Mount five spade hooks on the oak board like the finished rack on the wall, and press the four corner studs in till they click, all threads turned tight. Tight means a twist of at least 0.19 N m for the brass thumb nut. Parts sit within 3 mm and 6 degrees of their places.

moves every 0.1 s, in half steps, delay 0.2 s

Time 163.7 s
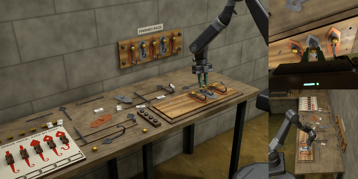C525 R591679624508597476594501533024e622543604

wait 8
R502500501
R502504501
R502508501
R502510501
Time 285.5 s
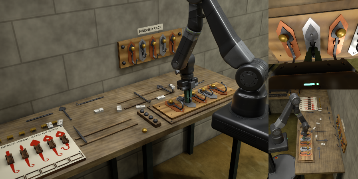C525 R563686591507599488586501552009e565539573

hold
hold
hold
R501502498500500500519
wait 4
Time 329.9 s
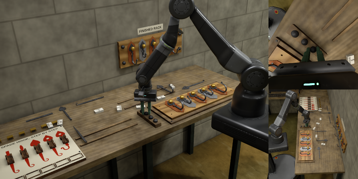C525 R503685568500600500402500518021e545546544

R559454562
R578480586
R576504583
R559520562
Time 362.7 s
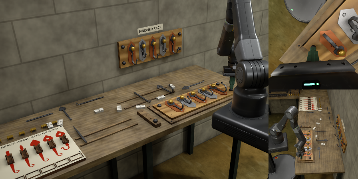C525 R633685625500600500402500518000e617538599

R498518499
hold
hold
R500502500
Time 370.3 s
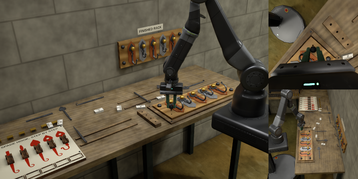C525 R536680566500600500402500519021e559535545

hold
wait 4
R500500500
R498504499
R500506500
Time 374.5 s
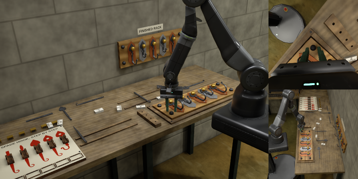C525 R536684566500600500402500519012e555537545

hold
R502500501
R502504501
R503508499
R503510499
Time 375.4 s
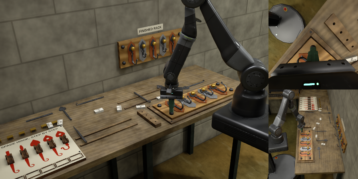C525 R536685566500600500402500519000e554538546

hold
R503502499
R503482499
R503446499
R503412499
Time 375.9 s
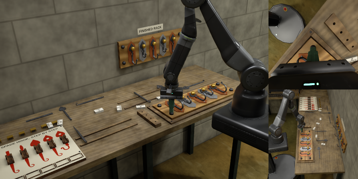C525 R536685566500600500402500519000e556537545

R503396499
R502394501500500500540
R502404501500500500540
R500422500500500500540
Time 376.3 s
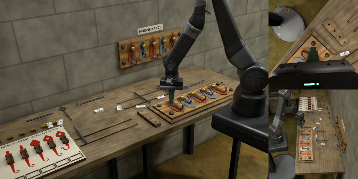C525 R536666566500600500402500519000e576525541

R501446498500500500540
R500466500500500500540
R502484501500500500534
R502494501
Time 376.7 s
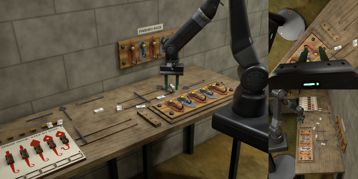C525 R536651566499600500402499519056e588520538

hold
hold
hold
hold
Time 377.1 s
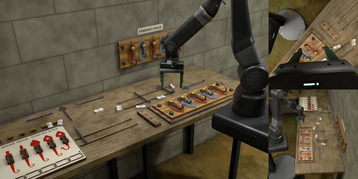C525 R536649566499600500402499519080e589520538

hold
hold
hold
hold
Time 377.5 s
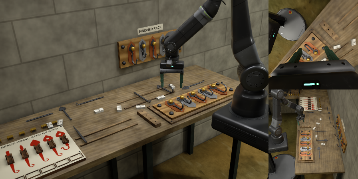C525 R536649566499600500402499519080e589520538

hold
hold
hold
hold
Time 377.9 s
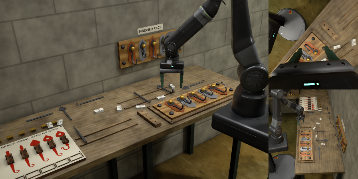C525 R536649566500600500402499519080e589520538

done
